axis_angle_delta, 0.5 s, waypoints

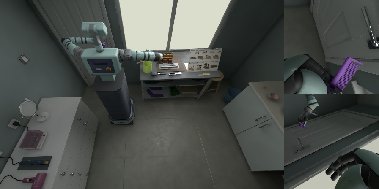R 437 -420 995, 62 55 -56, 15 62 77, 30, tips 13 18 105, 18 60 105, 3 61 106. L 506 150 1076, 66 -65 -38, -2 -52 85, 0, tips 13 -32 104, 18 -41 105, 3 -42 105. Base. Camera -927 -440 1996, 57 5 -82, 3 -100 -4

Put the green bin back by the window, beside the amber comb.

right position: -3.1 -1.9 -3.1; rotation: -0.53 0.51 0.68 27.4; gripper: 3.0; thumb: 0.0 -0.1 0.0; index: 0.0 0.0 0.0; middle: 0.0 0.0 0.0
left position: 0.0 0.0 0.0; rotation: -0.98 -0.08 -0.16 0.1; thumb: 0.2 -1.2 -0.5; index: 0.0 0.5 -0.2; middle: 0.0 0.4 -0.2
base: 0.0 0.0 0.0
